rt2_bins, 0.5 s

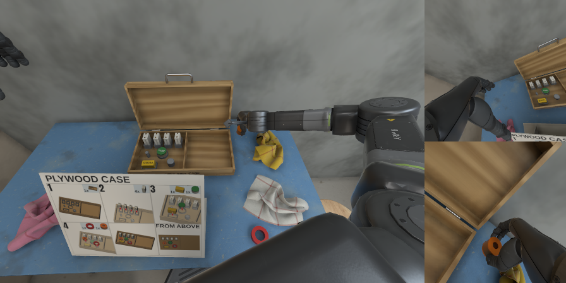R 527 -366 71, 14 -7 -99, 94 -31 16, 35, tips 15 21 124, 24 70 125, 6 71 125, -10 42 56, -22 42 51. L 456 194 496, 0 0 -100, -100 0 0, 96, tips 15 12 123, 21 -106 124, 4 -106 125, -13 -107 122, -28 -104 102. Base. Head -22 50. Camera 69 -30 648, 59 -24 -77, -37 -93 0

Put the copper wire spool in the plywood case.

0 102 181 162 128 128 165 202 128 128 128 128 128 128 128 128 128 128 128 128 128 128 128 128 128 128 128 128 128 0 128 128 128 128 128 128 128 128 128 128 128 128 128 128 128 128 128 128 128 128
